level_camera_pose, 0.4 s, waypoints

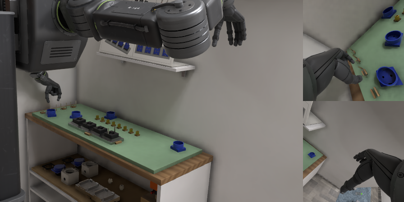R 213 94 1029, 0 100 0, 68 0 74, 81, tips 13 -10 103, 18 89 104, 3 90 105, -11 90 102, -24 88 86. L -451 477 1680, 0 100 0, -68 0 -74, 27, tips 13 -12 104, 13 -66 105, 5 -36 62, -8 -34 55, -18 -33 50. Base. Camera 550, 2 26 97, 100 -6 0
R553524507500600500568500574081t500500500i500500500m500500500r500500500l500500500 L387619670500600500432500426027t500500500i500500500m500500500r500500500l500500500 B500500500

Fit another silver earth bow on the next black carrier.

L387625670499600500433499426026t500499500i500501500
